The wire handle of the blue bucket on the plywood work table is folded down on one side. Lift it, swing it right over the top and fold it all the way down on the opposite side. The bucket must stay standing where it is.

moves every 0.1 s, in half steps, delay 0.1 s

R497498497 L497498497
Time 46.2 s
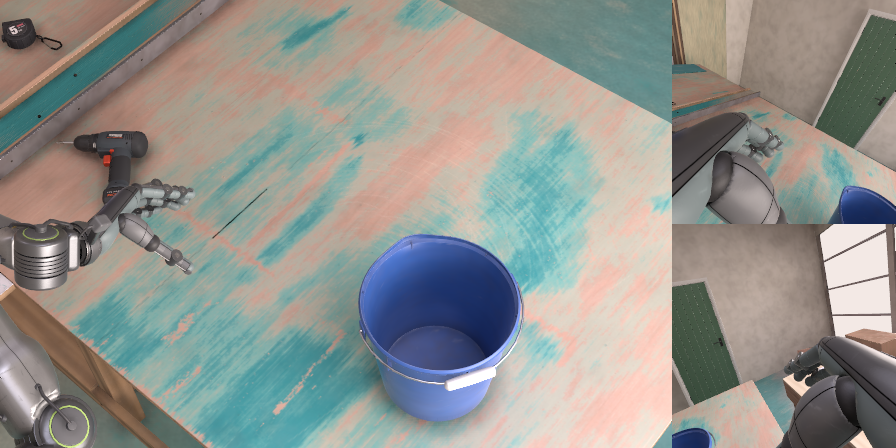C554 R531833378513559580596474504114t518487647i525624648m505625649r485625645l467623622e485889306 L426833489577563507509500400114t518513647i525376648m505376649r485375645l467377622e316826497

R497494497 L497494497
R497484497e500486500 L497482497e503482500
R497468497e500472500 L497468497e503466500
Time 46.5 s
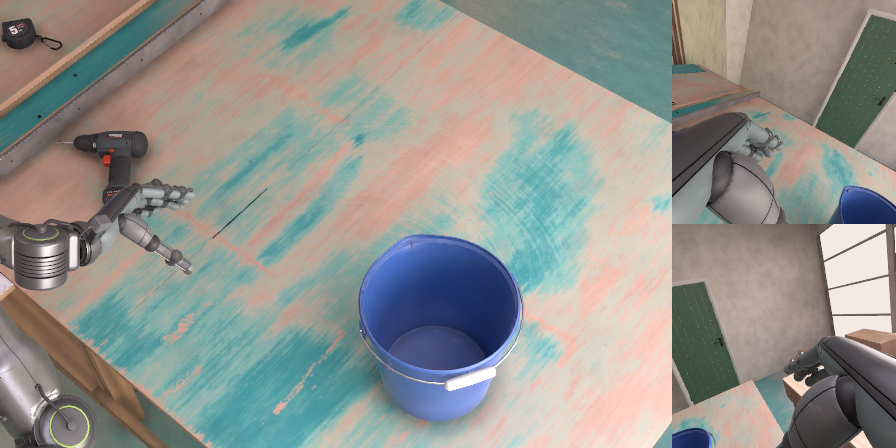C554 R531833378512559580597474504114t518487647i525624648m505625649r485625645l467623622e485888306 L426833489577563507509500400114t518513647i525376648m505376649r485375645l467377622e316825496

R497450497e500454500 L497450497e503450497
R497436497e499440502 L497438497e499442492
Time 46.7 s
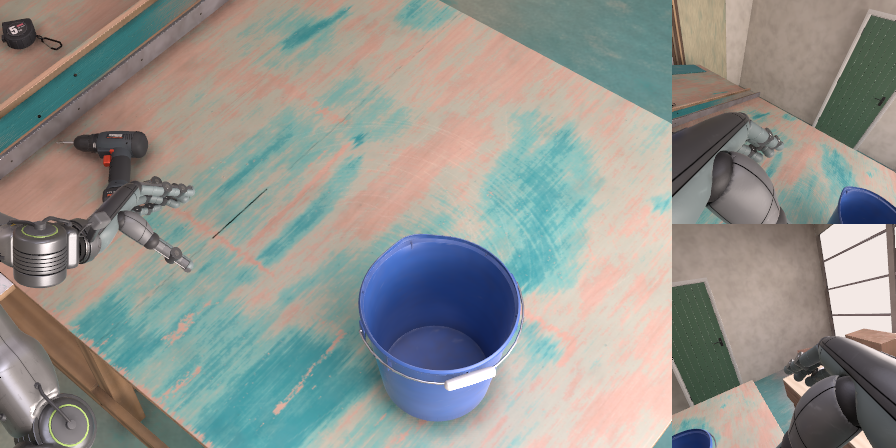C554 R531830378512559580597474504114t518487647i525624648m505625649r485625645l467623622e485884306 L426830489577563507510500400114t518513647i525376648m505376649r485375645l467377622e315822496

R498436496e499440502 L497436497e499440492
R498438496e499442502 L497438497e501440493
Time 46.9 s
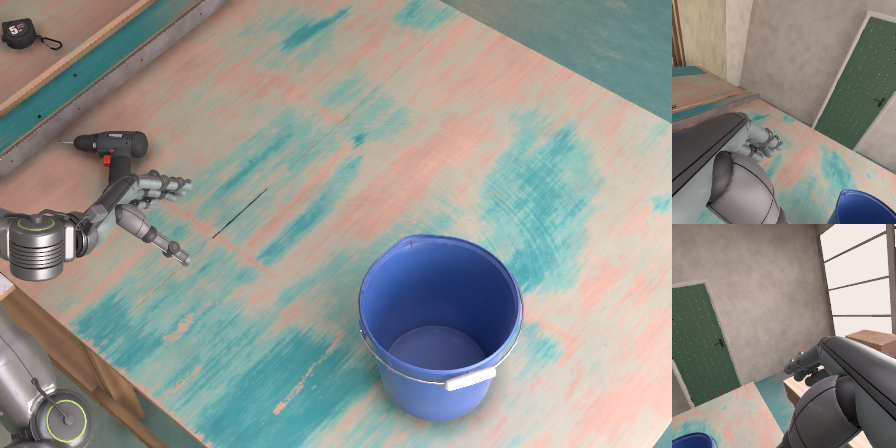C554 R531825378512559580597474504114t518487647i525624648m505625649r485625645l467623622e485879306 L426825489577563507510500400114t518513647i525376648m505376649r485375645l467377622e315817495

R498444496e500448500 L498442496e503444497
R497444497e499448502 L498444496e503444500
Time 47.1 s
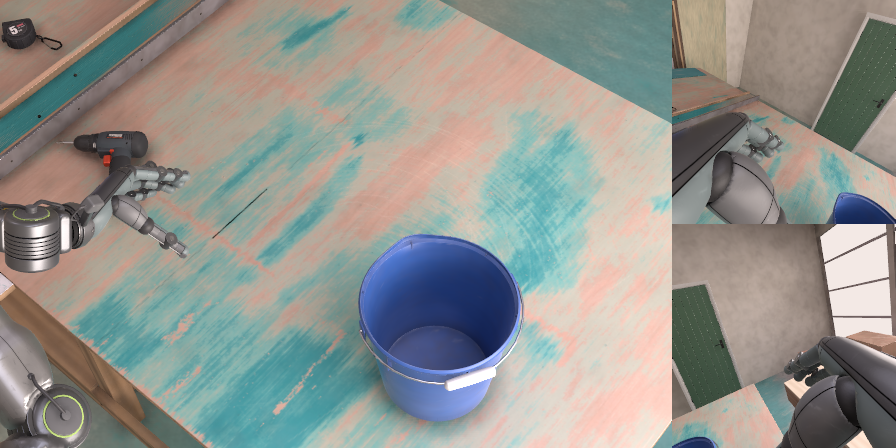C554 R531820378512559580597474504114t518487647i525624648m505625649r485625645l467623622e485874306 L426820489577563507510500400114t518513647i525376648m505376649r485375645l467377622e315812495

R497446497e500450500 L497448497e505446504
R497446497e500450500 L497446497e505446504
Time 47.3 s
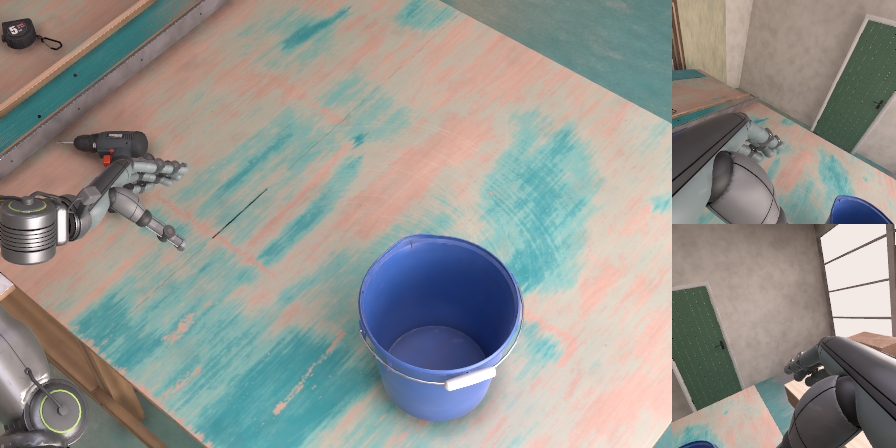C554 R531814378512559580597474504114t518487647i525624648m505625649r485625645l467623622e485870306 L426814489577563507510500400114t518513647i525376648m505376649r485375645l467377622e315808495

R497444497e500450500 L497444497e504444501
R497444497e499448502 L497444497e503442500
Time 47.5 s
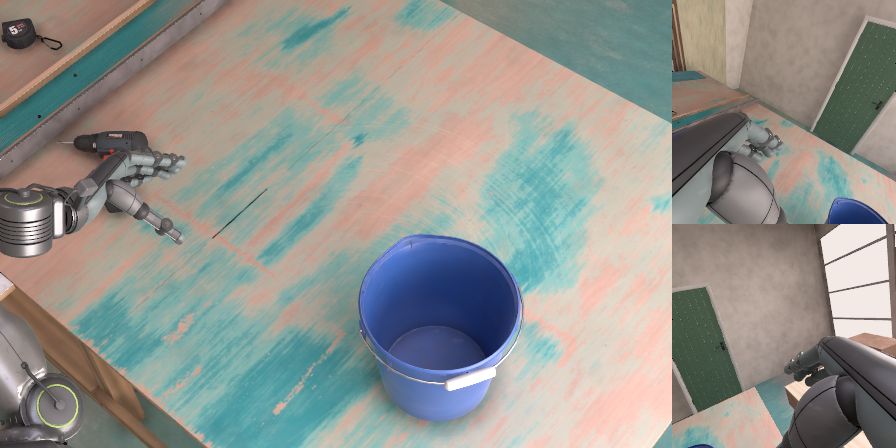C554 R531810378512559580597474504114t518487647i525624648m505625649r485625645l467623622e485865306 L426810489577563507509500400114t518513647i525376648m505376649r485375645l467377622e315803495

R497446497e500450500 L497446497e504444501
R497456497e500460500 L497456497e507450511
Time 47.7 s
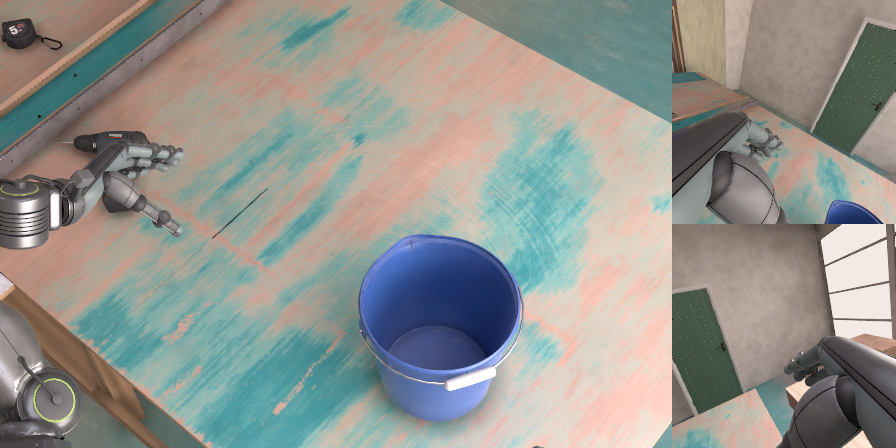C554 R531806378512559580597474504114t518487647i525624648m505625649r485625645l467623622e485861306 L426807489577563507510500400114t518513647i525376648m505376649r485375645l467377622e315799495

R497472497 L497472497e508466512
hold
